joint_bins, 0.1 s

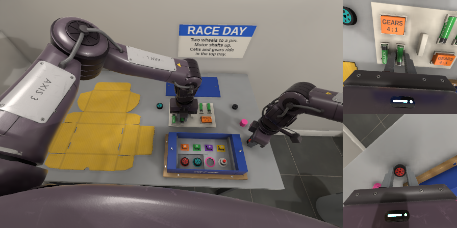R joints 94 58 -122 104 -61 -5 70, 428 -298 21, 0 0 -100, -91 42 0, 29. L joints 93 2 -124 74 -58 12 -10, 504 3 21, 0 0 -100, 9 -100 0, 22. Torso joints 723. Base. Head 7 57. Camera 126 6 640, 54 7 -84, 12 -99 0

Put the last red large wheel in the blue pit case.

137 129 127 135 122 131 129 0 130 130 130 130 126 129 134 50 128 128 128 128 128 128
